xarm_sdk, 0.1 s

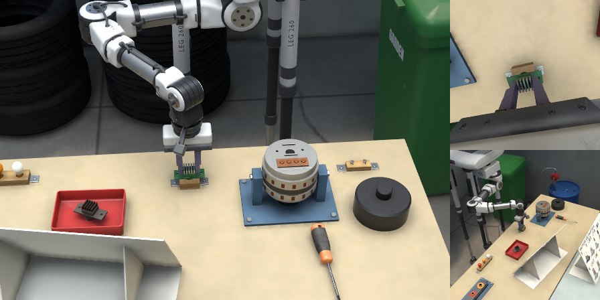R 592 -153 44, 1 0 -100, 0 -100 0, 29. Base. Camera 1876 -158 1261, -74 5 -67, 8 100 0
arm.set_servo_cartesian([591.6, -152.8, 44.0, 180.0, -0.4, 0.2])
arm.set_gripper_position(224)
base.move(0.0, 0.0, 0.0)

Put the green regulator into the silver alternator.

arm.set_servo_cartesian([591.5, -152.8, 48.0, 180.0, -0.5, 0.2])
arm.set_gripper_position(2)
base.move(-0.1, 0.1, 0.0)
